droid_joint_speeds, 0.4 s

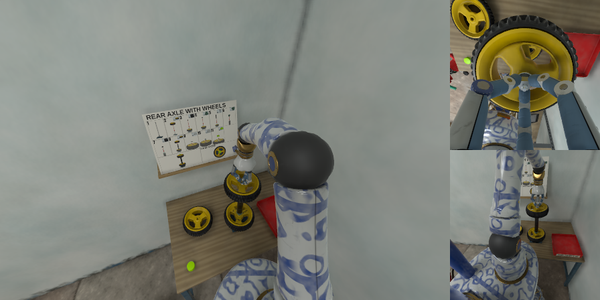R joints -12 22 -4 99 2 59 102, 511 70 1006, -1 0 -100, -8 -100 0, 12, tips 0 -15 146, 11 7 146, -12 6 147. Torso joints 537. Base. Camera 26 151 1572, 78 0 -63, 0 -100 0

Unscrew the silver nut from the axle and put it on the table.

[0.29, 0.00, 0.36, 0.00, -0.16, 0.01, -1.90, 1.00, 0.000, 0.000, 0.000, 0.000, 0.000, 0.000, 0.000, 0.000, 0.000, 0.000, 0.000, 0.000, 0.000]
